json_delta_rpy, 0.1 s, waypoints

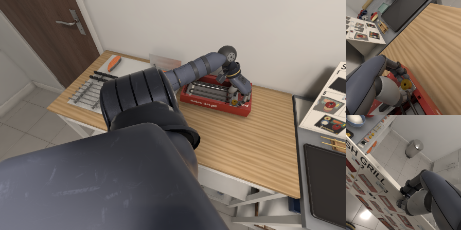R 417 -375 334, -16 14 -98, 73 -65 -21, 0, tips 15 39 124, 21 54 125, 4 50 126, -13 47 121, -27 50 109. L 481 414 86, -1 0 -100, -69 72 1, 22, tips 15 -28 124, 24 -64 126, 6 -65 125, -11 -43 56, -22 -42 51. Base. Head 73 56. Camera 72 67 645, 17 53 -83, 95 -30 0

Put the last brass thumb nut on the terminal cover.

{"right": {"position": {"x": -0.5, "y": 0.2, "z": 1.8}, "thumb": {"thumb_x": -1.6, "thumb_y": 14.2, "thumb_z": -5.0}, "index": {"index_x": -1.1, "index_y": -8.1, "index_z": -3.1}, "middle": {"middle_x": 0.2, "middle_y": -5.3, "middle_z": -2.6}, "ring": {"ring_x": 0.3, "ring_y": -1.4, "ring_z": -0.6}, "little": {"little_x": 0.0, "little_y": -0.1, "little_z": -0.1}}, "left": {"position": {"x": 0.3, "y": 0.1, "z": 0.3}, "rotation": {"roll": -0.1, "pitch": -0.3, "yaw": 38.7}, "grip": 0.29, "thumb": {"thumb_x": 0.0, "thumb_y": 2.4, "thumb_z": 0.0}, "index": {"index_x": 0.0, "index_y": -4.8, "index_z": 0.0}, "middle": {"middle_x": 0.0, "middle_y": -3.2, "middle_z": -0.1}, "ring": {"ring_x": 0.3, "ring_y": 0.4, "ring_z": -0.1}, "little": {"little_x": 0.5, "little_y": 0.3, "little_z": 0.4}}, "base": {"forward": 0.0, "left": 0.2, "turn_left": 0.0}, "head": {"pan": -0.6, "tilt": -0.1}}
